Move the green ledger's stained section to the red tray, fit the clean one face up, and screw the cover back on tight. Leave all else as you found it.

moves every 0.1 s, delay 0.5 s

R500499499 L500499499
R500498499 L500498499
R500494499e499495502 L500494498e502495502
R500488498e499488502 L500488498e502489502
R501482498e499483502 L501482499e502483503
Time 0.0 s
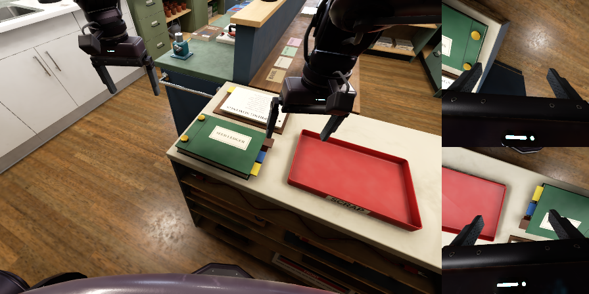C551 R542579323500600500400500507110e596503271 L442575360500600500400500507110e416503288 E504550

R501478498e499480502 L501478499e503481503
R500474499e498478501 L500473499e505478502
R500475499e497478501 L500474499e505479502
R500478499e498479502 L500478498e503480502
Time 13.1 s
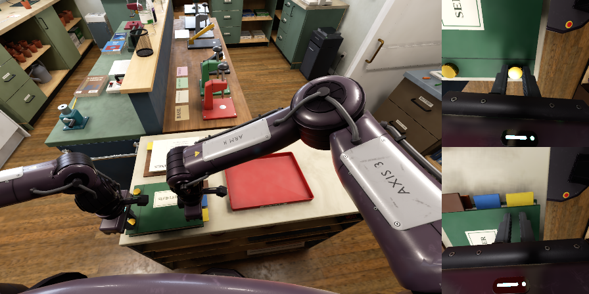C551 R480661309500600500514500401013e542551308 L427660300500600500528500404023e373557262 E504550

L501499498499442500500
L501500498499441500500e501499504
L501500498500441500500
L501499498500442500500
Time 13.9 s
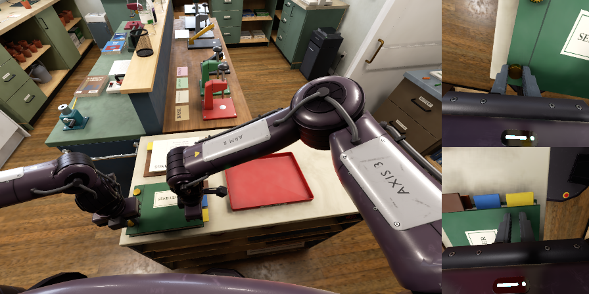C551 R480661309500600500514500401013e542551308 L427660300500600500588500548023e373558262 E504550

L502500498500442500500e500499503
L502499499500441500500
L502499499500441500500
L502499499500442500500
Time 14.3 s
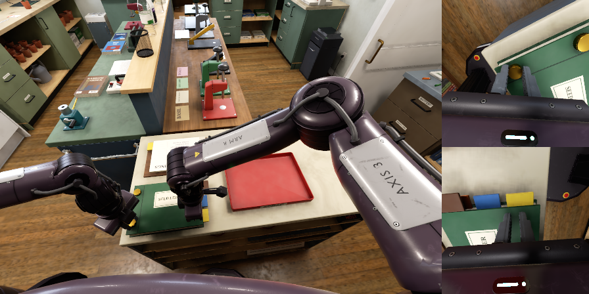C551 R480661309500600500514500401013e542551308 L427660300500600500518500598023e373559262 E504550

L502499499500442500500
L502499499500441500500
L501499499500441500500
L501500499500446500500e500498502
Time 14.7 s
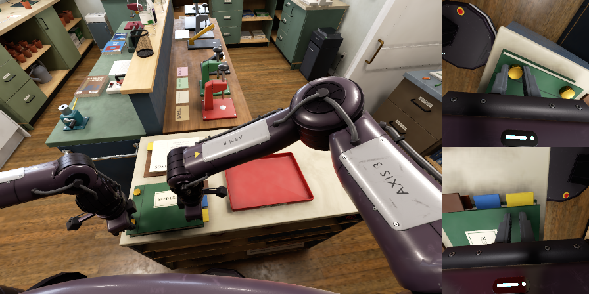C551 R480661309500600500514500401013e542551308 L427660300500600500434500575023e373559262 E504550

L501500499500466500500
hold
hold
hold
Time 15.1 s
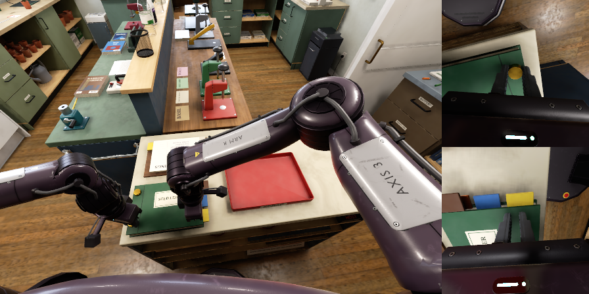C551 R480661309500600500514500401013e542551308 L427660300500600500400500496023e373560262 E504550

L501500499500500500510
L501500499500500500508
hold
hold
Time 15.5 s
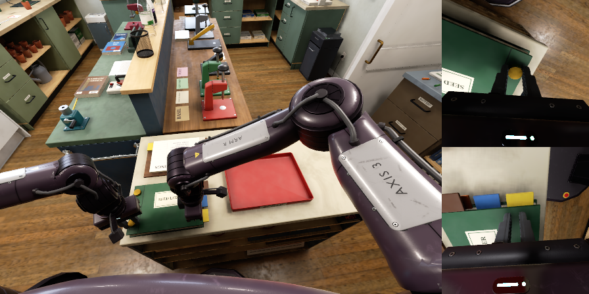C551 R480662310500600500514500401013e542551308 L427661300500600500410500457023e373559262 E504550

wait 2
L501499499500514500500
L501499499500537500500
L501499500501553500500
L500499500501558500500
